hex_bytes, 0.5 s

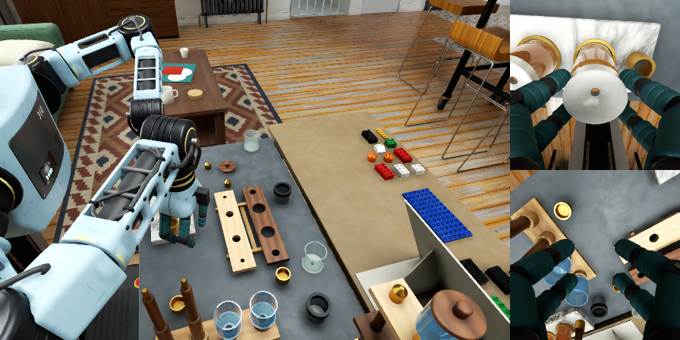R -124 501 382, 0 100 0, 27 0 96, 35, tips 19 -26 131, 19 26 131, -19 26 131, -19 -25 131. L -233 594 604, 0 100 0, 30 0 -95, 42, tips 19 29 131, 19 -29 131, -19 -28 131, -19 28 131. Base. Camera 731, 1 67 75, 100 -2 0

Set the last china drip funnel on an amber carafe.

800800800800800800AEC8008008008008008008008008008008008007F07FA82F800800800C1F800800800800800800800800800800800800800800800
